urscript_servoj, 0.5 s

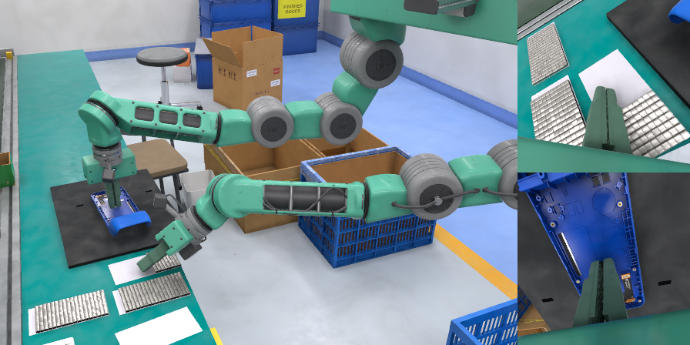R joints 32 28 51 25 133 129 27, 526 -561 6, 0 0 -100, 96 -27 0, 3. L joints -45 38 29 24 153 48 151, 614 -321 7, 66 -43 -62, -74 -49 -45, 0. Torso joints 105. Base. Camera 1028 444 664, -62 -63 -46, -72 70 1
servoj([0.5541, 0.4838, 0.8860, 0.4314, 2.3268, 2.2586, 0.4723]) # right
rq_move(247) # right
servoj([-0.7850, 0.6684, 0.5082, 0.4249, 2.6681, 0.8448, 2.6288]) # left
rq_move(255) # left
set_torso([0.105])
set_base([0.000, 0.000, 0.0000])

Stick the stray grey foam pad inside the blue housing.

servoj([0.5544, 0.4755, 0.8923, 0.4353, 2.3247, 2.2619, 0.4698]) # right
rq_move(210) # right
servoj([-0.7850, 0.6648, 0.5042, 0.4213, 2.6680, 0.8471, 2.6296]) # left
set_base([0.000, 0.000, -0.0001])
